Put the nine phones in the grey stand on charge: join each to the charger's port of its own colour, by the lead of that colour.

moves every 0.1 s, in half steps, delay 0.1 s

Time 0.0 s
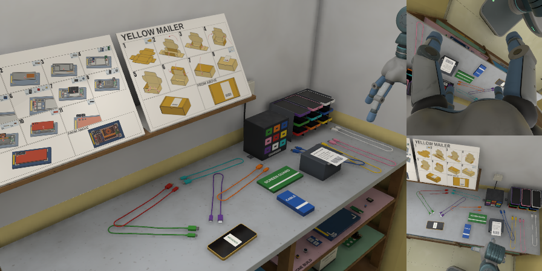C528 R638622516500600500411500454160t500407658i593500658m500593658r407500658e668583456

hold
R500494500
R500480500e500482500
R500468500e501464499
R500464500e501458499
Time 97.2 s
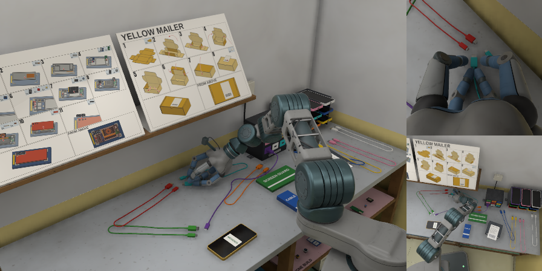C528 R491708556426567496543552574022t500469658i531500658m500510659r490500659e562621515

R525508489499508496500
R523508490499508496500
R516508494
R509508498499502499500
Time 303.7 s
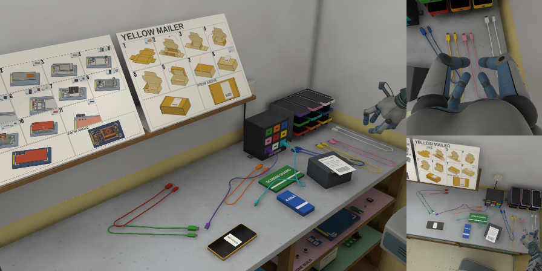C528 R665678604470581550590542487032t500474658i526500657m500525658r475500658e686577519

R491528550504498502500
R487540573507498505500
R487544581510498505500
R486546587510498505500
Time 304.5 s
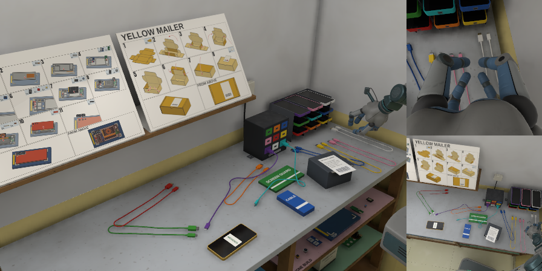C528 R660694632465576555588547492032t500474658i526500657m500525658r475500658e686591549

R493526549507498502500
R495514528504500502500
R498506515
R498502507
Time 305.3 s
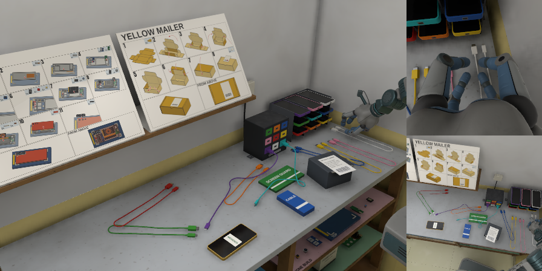C528 R658700644463572558587549495032t500474658i526500657m500525658r475500658e686600558

R484514533
R487512525t500505500i495500500m500495500r506500500
R494504511t500504500i495500500m500495500r504500500
R492508521501500499500t500509496i487500494m500487494r514500494
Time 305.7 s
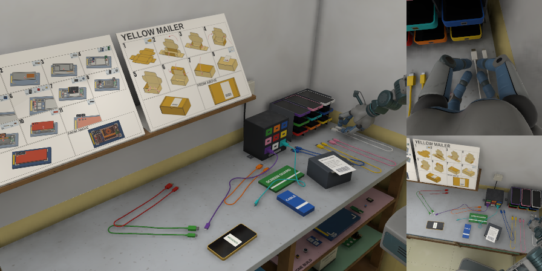C528 R655702649462572558587549496022t500480658i521500657m500521658r480500658e685604561

R481518538501498499500t500502500i498500500m500498500r501500500
R479526534
R486522520i504500503r495500502
R494516511501500501500
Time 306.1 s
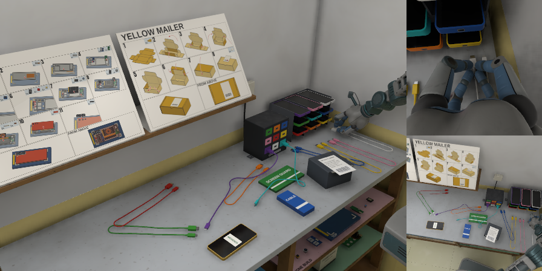C528 R652706655462572558587549497014t500483657i517500657m500516657r484500657e682610565

R492512509
R494510508
R494512505
Rr498500501
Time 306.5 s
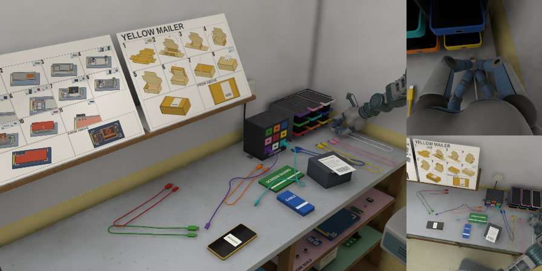C528 R651708657461571559587550497014t500482658i518500658m500516657r484500656e682613567

hold
Rm500505502r496500502
Rr495500503
Rm500506503
Rr494500503
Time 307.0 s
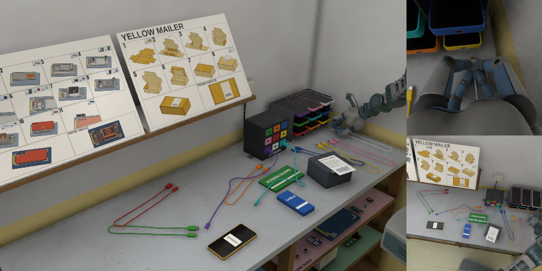C528 R651708657461571559587550497013t500482658i518500658m500515656r485500656e682614567

Rt500487500i509500499m500489497r513500496
Rm500487496
Ri510500500
Ri507500501m500493498r507500498
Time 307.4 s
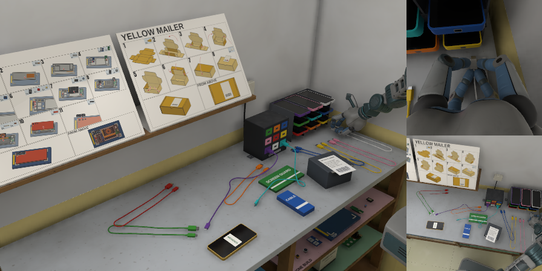C528 R651709657461571559587550497019t500473658i523500657m500511656r489500656e682614567

Rm500494498r506500498
Ri503500500m501495498
Rm501495498r505499498
Rm501496498r505499498
Rm502496498r504499498
Rm502497498r503499498
Rm502497499r503499499
Rm502498499r502499499
Rm503498500r502498500
Rm500483490r518500489
Rm500481488r520500488
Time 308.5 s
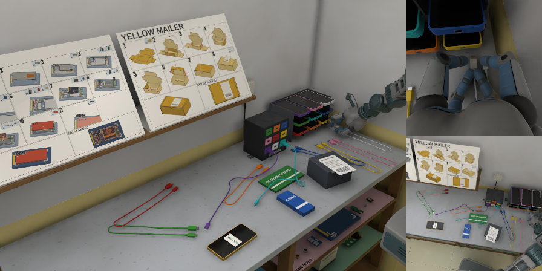C528 R651708657461571559587550497023t500469658i531500657m500511657r489500657e682614567

Rm500481488r519500488
Rr518500489
Rm500482489
Rr517500489
hold
Rr517500490
Rm500483489
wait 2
R497496487
R496488474
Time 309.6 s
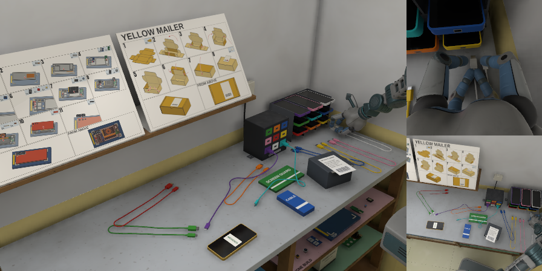C528 R651709657461571559587549497022t500469658i531500657m500510656r490500656e682614567

R494478460
R492474451m500482489r518500489
R485466447499496499500
R478460445496492498500m500482488
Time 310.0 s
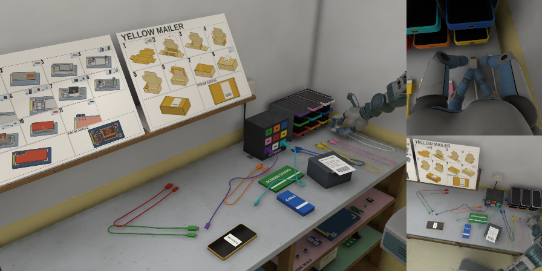C528 R650705650461571559587550497022t500469658i531500657m500510656r490500656e681607563

R472450442495486497500
R465444443493482495500m500481488r518500488
R458444441493482495500
R450450440495480497500
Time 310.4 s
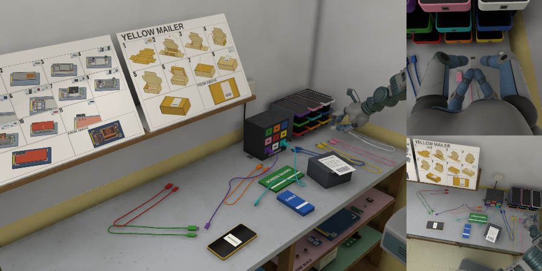C528 R644695637458574553588547503022t500469658i531500657m500510656r491500656e679595554

R444460440497480497500
R440466441499482499500
R436470442500484500500e487476464
R436476442499484501500e485480465
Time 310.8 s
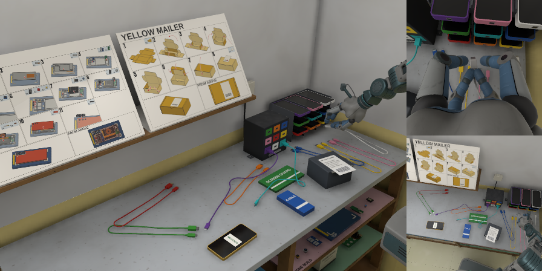C528 R633686624453576546588546514022t500469658i531500657m500510656r491500656e675587545

R436482442499488501500e475482466
R428488443500492500500
R426496443
R427504445497502500500
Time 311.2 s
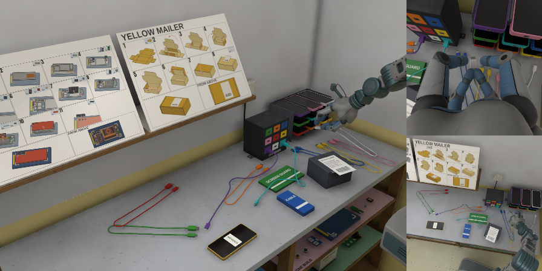C528 R618682612449575542586546522022t500469658i531500657m500510656r491500656e670583537

R425510446499506501500
R425514449500508500500
R425520451500512500500
R425526457500514500500
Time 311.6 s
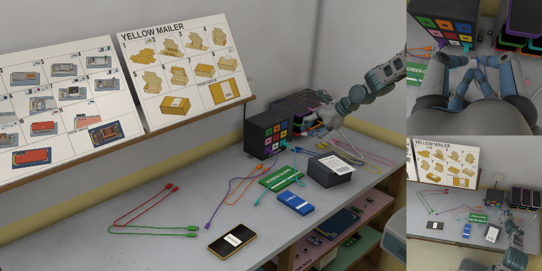C528 R602683600450576543587546519022t500469658i531500657m500510656r491500656e659581531

R427536463501518499500
R432544472501520499500
R448546487500516500500
R466542501500510500500
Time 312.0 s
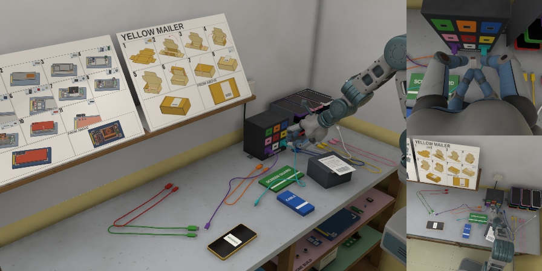C528 R587691593456575549588546508022t500469658i531500657m500510656r491500656e641582529

R485530508
R494518505
R497508503
hold
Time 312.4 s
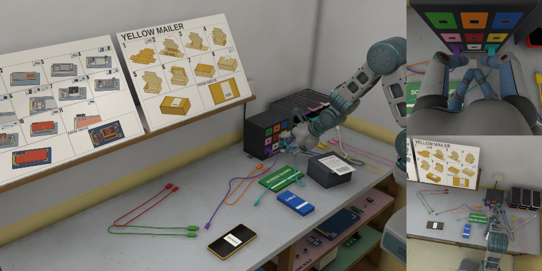C528 R582698593458575551589546504022t500469658i531500657m500510656r491500656e633586532

hold
hold
hold
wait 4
R498500504505504503500
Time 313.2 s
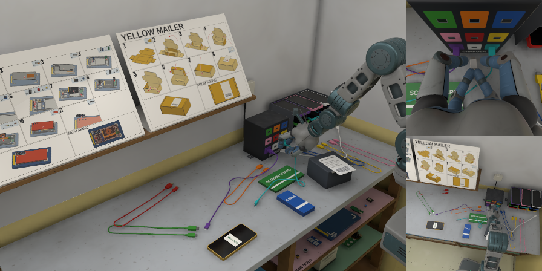C528 R582698594458575551589546504022t500469658i531500657m500510656r491500656e633587532

R494500508509510508500
R490502509511512509500
R489502512514510509500
R491504511512506508500
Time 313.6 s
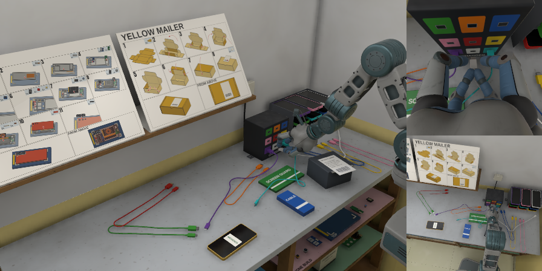C528 R580698595458570558586551502022t500469658i531500657m500510656r491500656e629588532

R492504509508502506500
R494502508505500503500
R497502505
R496500504501500501500
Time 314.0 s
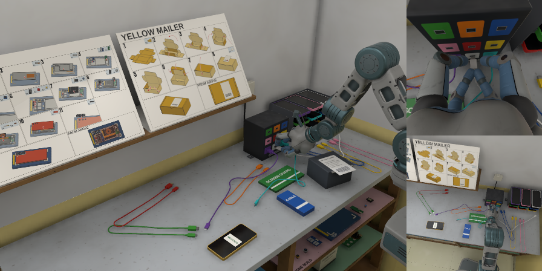C528 R579699598456565562584554503022t500469658i531500657m500510656r491500656e626590533

hold
R497500503
hold
R499500501
